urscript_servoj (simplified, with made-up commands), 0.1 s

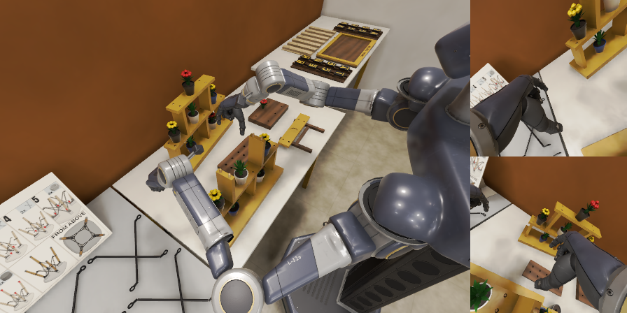R joints 5 78 -56 83 38 -100 59, 562 22 308, 1 10 -100, 100 -2 1, 56, tips 15 -2 124, 15 95 125, 7 43 74, -10 40 66, -21 39 60. L joints 50 77 -76 75 65 -63 22, 633 277 196, -1 -7 -100, -100 7 0, 56, tips 15 2 124, 15 -95 125, 6 -44 74, -10 -40 66, -22 -39 60. Torso joints 521. Base. Camera 202 530 846, 37 -55 -74, -84 -54 -2
right: servoj([0.0943, 1.3683, -0.9689, 1.4488, 0.6628, -1.7435, 1.0357])
right: rq_move(105)
right: set_thumb([0.015, -0.002, 0.124])
right: set_index([0.015, 0.095, 0.125])
right: set_middle([0.007, 0.043, 0.074])
right: set_ring([-0.010, 0.040, 0.066])
right: set_little([-0.021, 0.039, 0.060])
left: servoj([0.8686, 1.3452, -1.3349, 1.3140, 1.1328, -1.1019, 0.3773])
left: rq_move(106)
left: set_thumb([0.015, 0.002, 0.124])
left: set_index([0.015, -0.095, 0.125])
left: set_middle([0.006, -0.044, 0.074])
left: set_ring([-0.010, -0.040, 0.066])
left: set_little([-0.022, -0.039, 0.060])
set_torso([0.521])
set_base([0.000, 0.000, 0.0000])

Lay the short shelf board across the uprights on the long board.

right: servoj([0.2482, 1.2875, -0.9545, 1.5034, 0.6762, -1.6626, 0.9452])
right: rq_move(104)
right: set_ring([-0.010, 0.040, 0.065])
left: servoj([0.7636, 1.3550, -1.3454, 1.3331, 1.0750, -1.1162, 0.5308])
left: set_little([-0.021, -0.039, 0.060])
set_torso([0.520])
set_base([0.000, 0.000, -0.0002])
